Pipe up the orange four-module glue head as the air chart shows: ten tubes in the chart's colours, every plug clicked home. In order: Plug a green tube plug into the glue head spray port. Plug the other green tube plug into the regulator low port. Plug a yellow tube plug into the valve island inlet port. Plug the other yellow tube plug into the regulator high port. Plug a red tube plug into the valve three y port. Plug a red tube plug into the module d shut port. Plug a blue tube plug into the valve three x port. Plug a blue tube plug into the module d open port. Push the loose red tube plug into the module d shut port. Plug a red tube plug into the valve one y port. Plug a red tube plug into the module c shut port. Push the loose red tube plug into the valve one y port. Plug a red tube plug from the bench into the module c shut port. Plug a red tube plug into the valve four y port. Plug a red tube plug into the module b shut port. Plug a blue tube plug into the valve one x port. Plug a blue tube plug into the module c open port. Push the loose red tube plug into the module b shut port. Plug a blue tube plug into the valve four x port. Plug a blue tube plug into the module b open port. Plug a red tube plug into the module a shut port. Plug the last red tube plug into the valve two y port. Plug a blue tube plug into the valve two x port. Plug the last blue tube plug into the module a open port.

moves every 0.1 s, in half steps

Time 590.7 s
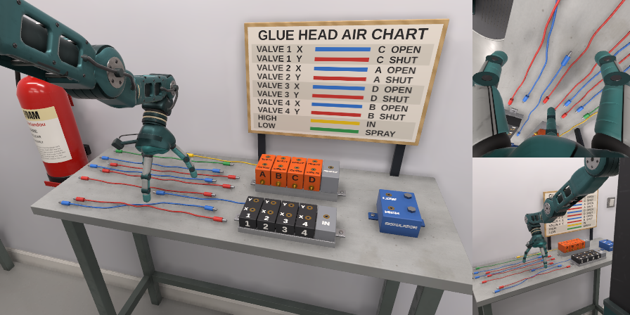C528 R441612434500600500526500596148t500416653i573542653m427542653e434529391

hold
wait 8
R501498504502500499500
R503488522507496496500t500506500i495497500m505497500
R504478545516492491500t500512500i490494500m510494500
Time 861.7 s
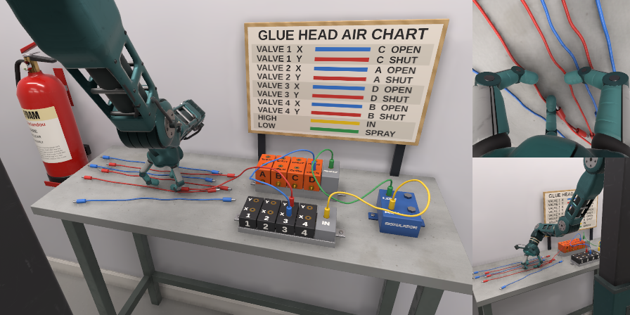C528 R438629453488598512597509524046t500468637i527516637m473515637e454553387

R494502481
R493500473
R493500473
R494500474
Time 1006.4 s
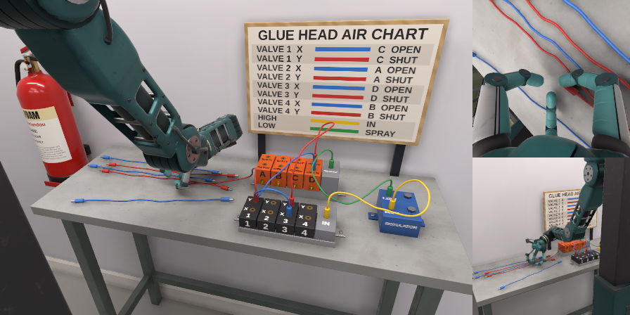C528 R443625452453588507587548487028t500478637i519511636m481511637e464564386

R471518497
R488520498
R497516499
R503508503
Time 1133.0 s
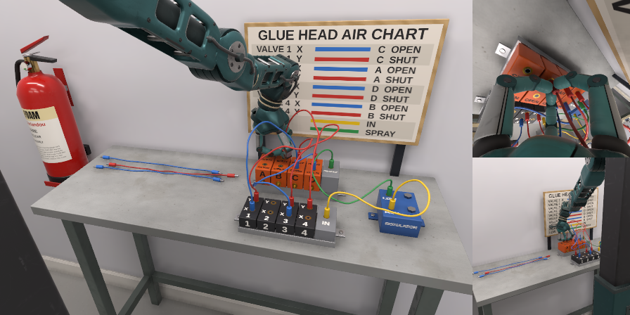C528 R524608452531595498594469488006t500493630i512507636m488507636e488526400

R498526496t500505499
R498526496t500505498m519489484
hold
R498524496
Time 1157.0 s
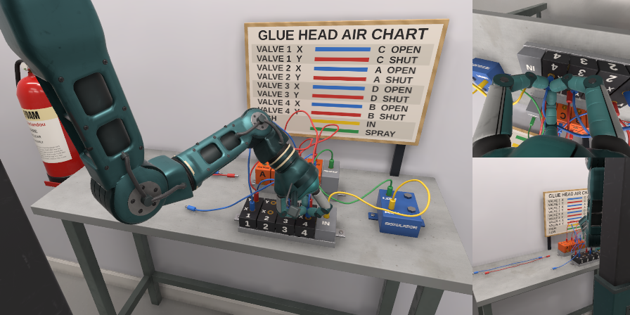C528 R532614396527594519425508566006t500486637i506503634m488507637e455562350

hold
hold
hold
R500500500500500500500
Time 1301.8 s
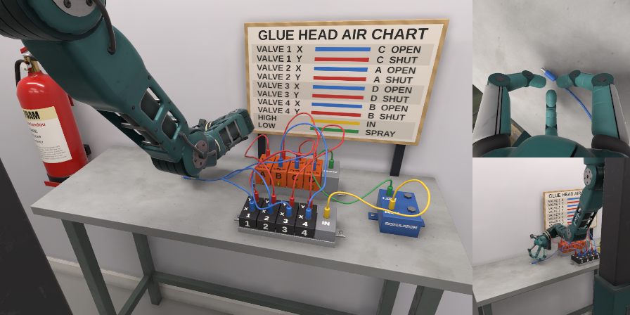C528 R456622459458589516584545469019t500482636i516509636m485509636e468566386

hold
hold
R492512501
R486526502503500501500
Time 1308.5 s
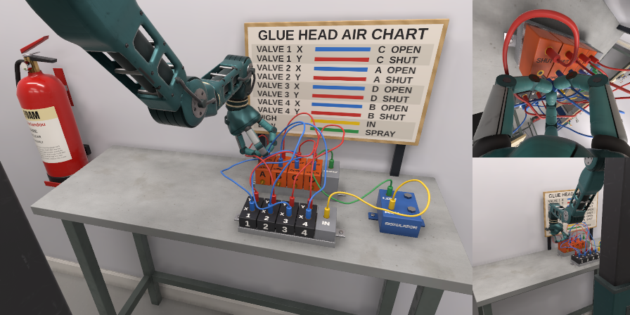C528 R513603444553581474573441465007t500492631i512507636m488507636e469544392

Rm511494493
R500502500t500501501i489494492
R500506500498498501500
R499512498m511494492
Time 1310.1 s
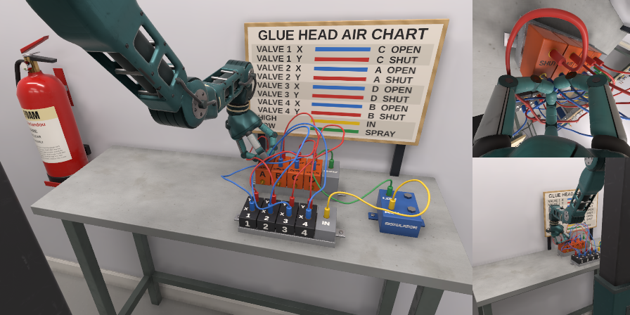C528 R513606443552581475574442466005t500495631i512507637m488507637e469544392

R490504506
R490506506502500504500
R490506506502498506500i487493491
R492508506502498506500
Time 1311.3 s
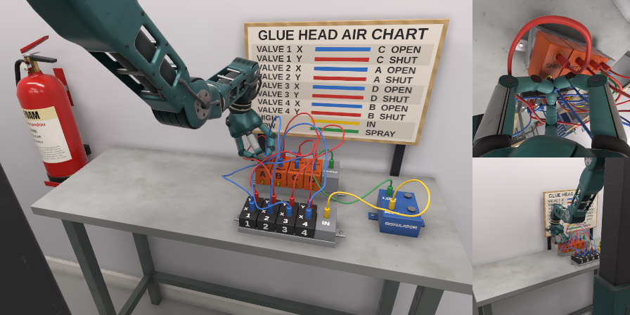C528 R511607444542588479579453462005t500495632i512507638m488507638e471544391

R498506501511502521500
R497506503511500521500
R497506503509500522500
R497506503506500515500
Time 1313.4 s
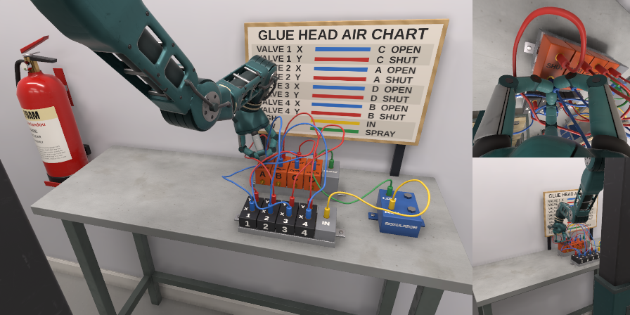C528 R510607445529595486585468458006t500494633i512507638m488507638e475544389

Rt500487504i504502498m496502498
Ri505503499
Ri505503499m496502499
Ri503502500
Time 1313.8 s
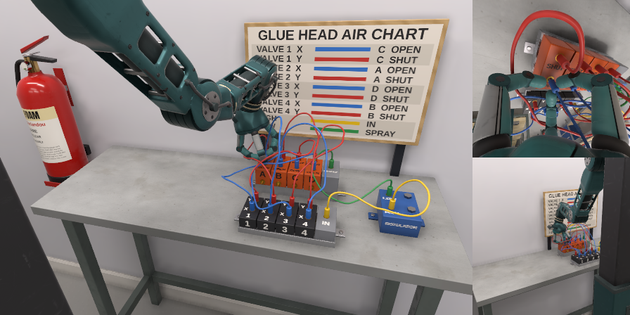C528 R510607445529595486585468458020t500482636i516509636m484509636e475544389

Ri501500500m499501501
R500500500501500502500
R500502500505496511500
R502502499506492519500
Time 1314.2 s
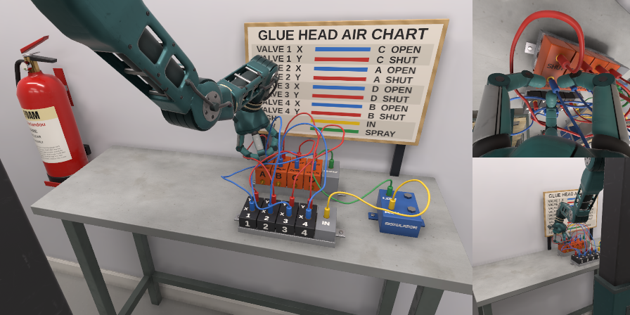C528 R510607445526596488587471459022t500481637i517510636m483510637e476544388

R503498497508490520500
R505496496508490520500
R505496496508490520500
R506496498508490520500
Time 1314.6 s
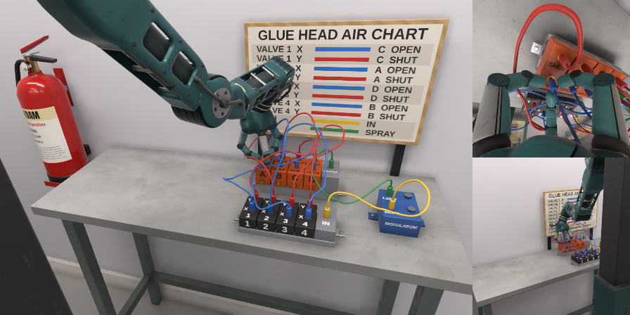C528 R511606444512599495592487464022t500481637i517510636m483510637e481542388

R504496498508490520500
R504496498506492519500
R504496498505496511500
R502498499502498504500
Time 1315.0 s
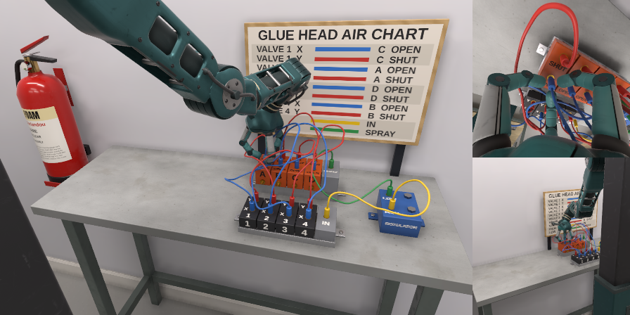C528 R511606444500600500595500469022t500481637i517510636m483510637e486539388

hold
hold
R500502500
R502504499t500503500i498499500m503498500
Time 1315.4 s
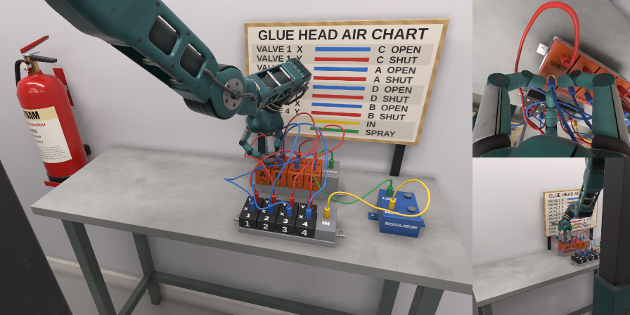C528 R511606444500600500595500469022t500481637i517510636m483510637e486539389

Rt500505500i496498500m505497500
Rt500505500
Rt500504500i496498500m505497500
Rt500504500i496498500m505497500
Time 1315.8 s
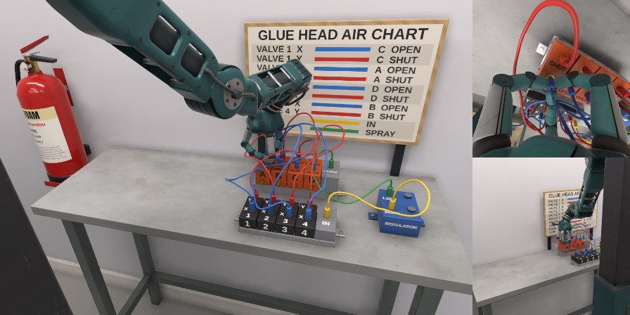C528 R511606444500600500595500469012t500486637i513508636m488507637e486539389

Rt500504500i496498500m505497500
Rt500500499i499499499m502499498
Rt500506496i492495495m508495494
Rt500511492i486492489m515492488
Rt500514490i482490485m518490484
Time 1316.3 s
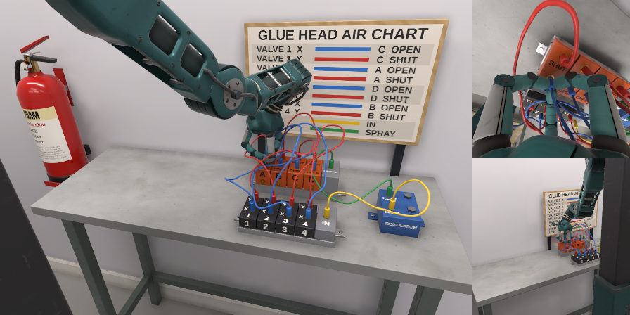C528 R511606444500600500595500469007t500488636i511506636m490506637e486539389

hold
R498502501
R498506501
R498510501
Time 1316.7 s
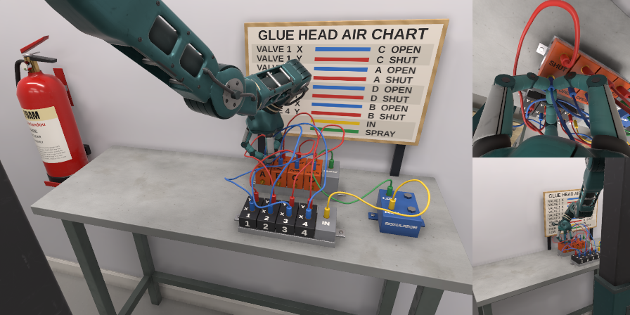C528 R511606444500600500595500469007t500488636i511506636m490506637e486539389

R498512501
R498516501
R498520501
R498522501
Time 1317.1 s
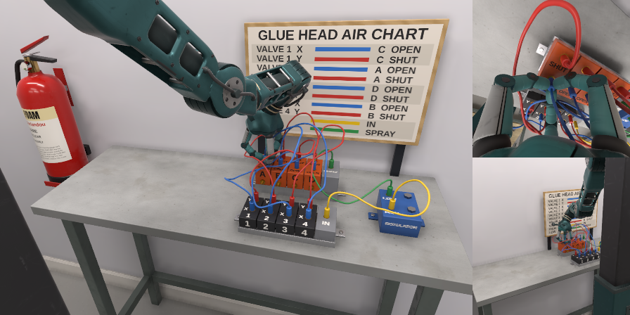C528 R511607444500600500595500469007t500489636i511506636m490506636e486538389

R498524501
R498522501
R500522500
hold
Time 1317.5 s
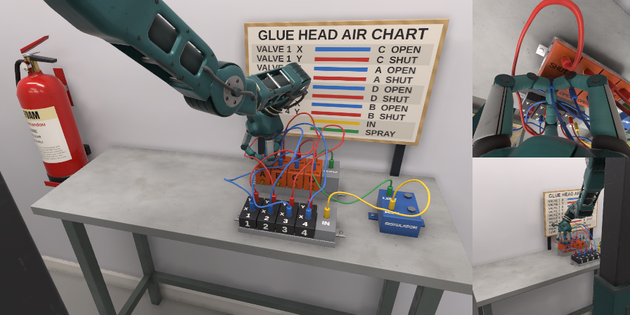C528 R511608444500600500595500469007t500488636i511506635m490506636e487538389

hold
R500512500t500515489i481489484m520488483
R500502500t500516488i479488482m522487481
R500502500t500511492i485491488m516491487
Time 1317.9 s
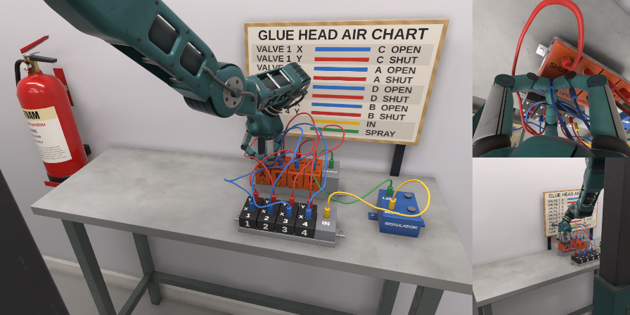C528 R511608444500600500595500469007t500489636i511506636m490506636e486538389

R500502500t500499497i497499496m503499495
Rt500491501i507504500m493504500
Rt500489502i508505501m491505500
Rt500490502i509505502m490506501
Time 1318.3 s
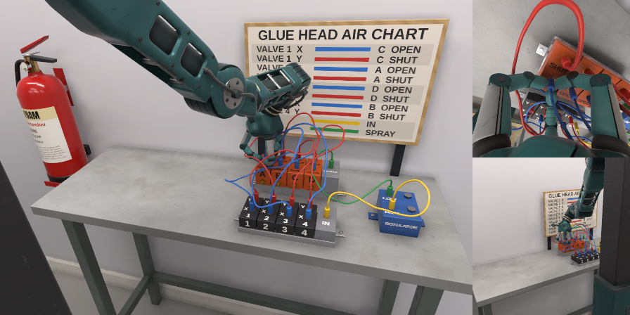C528 R511608444500600500595500469013t500484636i513507635m488507635e486539389

Rt500496500i505503501m495503501
Rt500500499i501501500
R500498500t500501499i501500500
R500488500
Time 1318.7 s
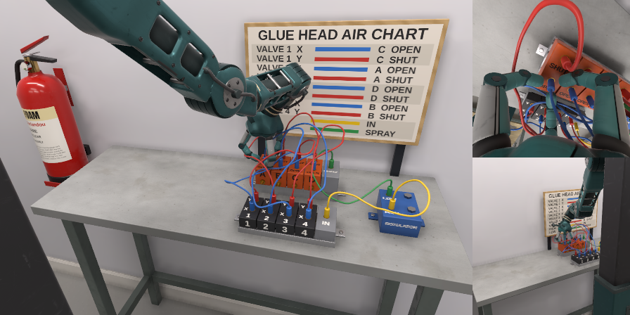C528 R511608444500600500595500469027t500478636i519511636m481511636e486538389

R500476500
R500470500498500494500
R498468501497500488500
R494466500496500486500
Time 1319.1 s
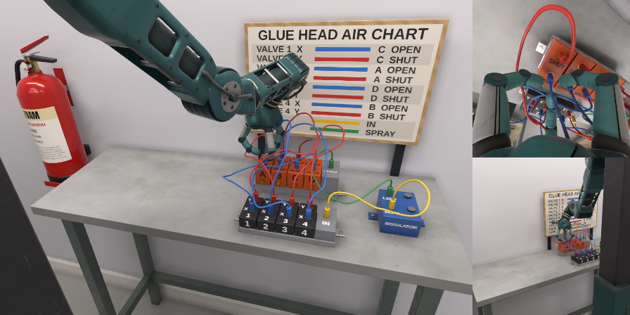C528 R511602444504600499595496469028t500478636i520511636m481511636e484540388

R494466500495500487500
R493464503496502484500
R491468504495504483500
R492480501
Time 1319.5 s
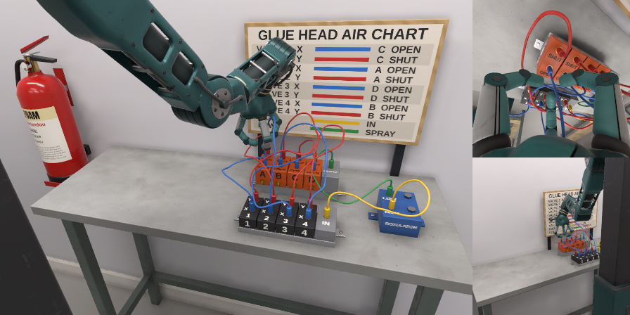C528 R510595444515599496594485468028t500478636i520511636m481511636e480543388

hold
hold
R502500499500500500500
hold
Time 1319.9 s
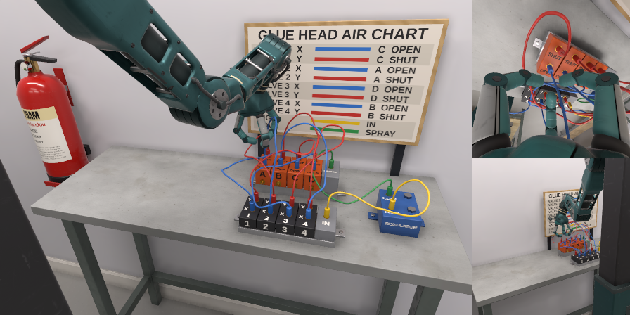C528 R510594444516599495593483468028t500478636i520511636m481511636e479543388

R498496501499500498500
R481484506497504488500
R462468512496506476500
R436462514498510468500
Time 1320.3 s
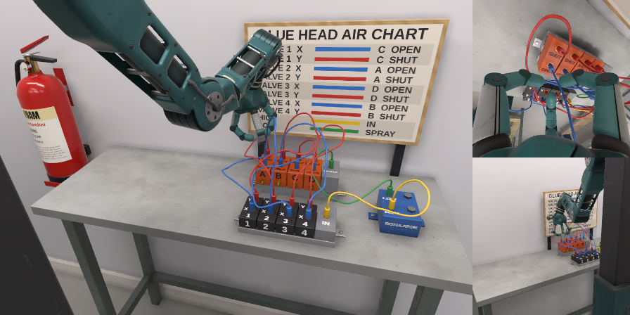C528 R507591445524597493591475466028t500478636i520511636m481511636e475545388

R417466515501512465500t500497500i502501500m497502500
R402478515502514464500t500491500i507504500m492504500
R396488515505516465500t500487505i512507506m488507506
R393500514508516466500t500486510i512507511m488507511
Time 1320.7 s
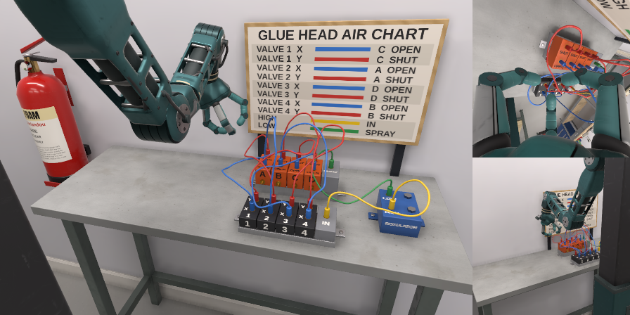C528 R488585449547588491578454457042t500470637i525514637m475515637e459550386

R392508512508514468500t500485515i512507514m488507514
R399514512510512472500t500490511i509505510m490506510
R411518509510510478500i506504506m494504506
R433516506507508486500
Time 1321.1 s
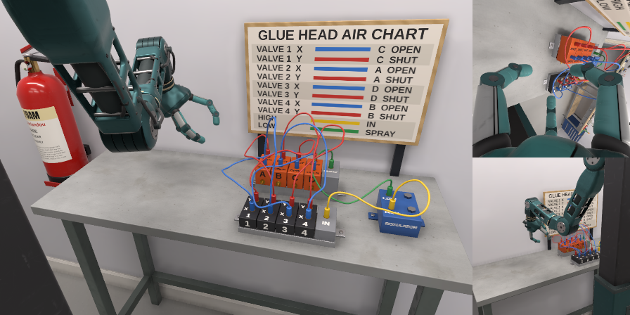C528 R468588451563577491563443447072t500456652i538522651m461523651e446553384

R457510505503504492500
R480504504t500498500
hold
R500502500
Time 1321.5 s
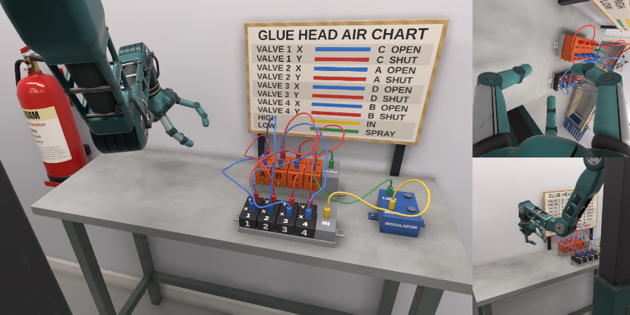C528 R462589452565575491559442445075t500455652i540523652m460523652e443552384

hold
hold
hold
hold
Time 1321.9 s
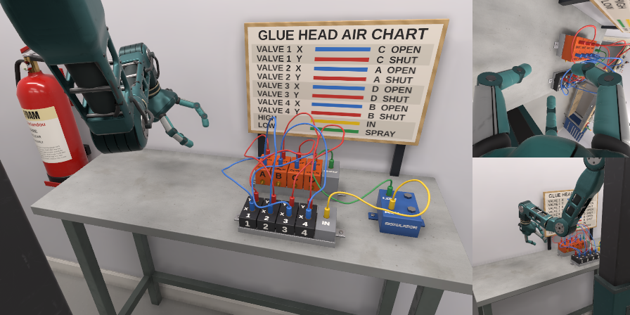C528 R462589452565575491560442445075t500454652i540523652m460523652e443552384

hold
hold
hold
hold
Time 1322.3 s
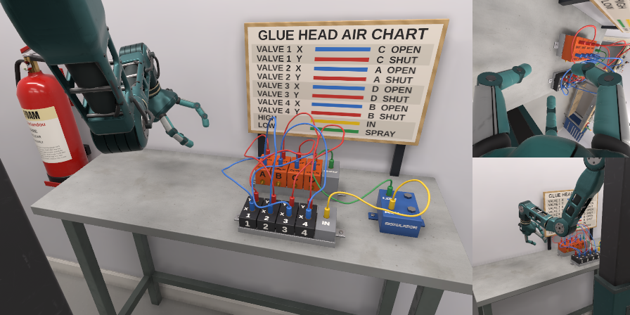C528 R462589452565575491560442445075t500454652i540523652m460523652e443552384

hold
hold
hold
hold
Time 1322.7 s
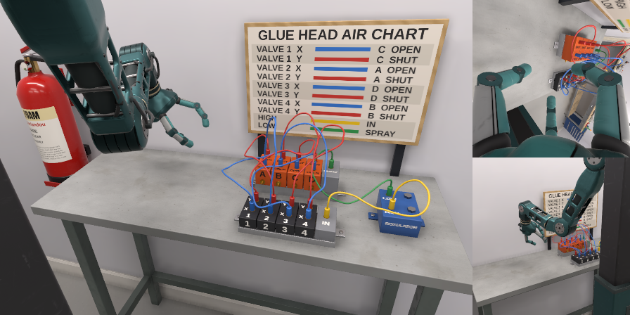C528 R462589452565575491560442445075t500454652i540523652m460523652e443552384

done
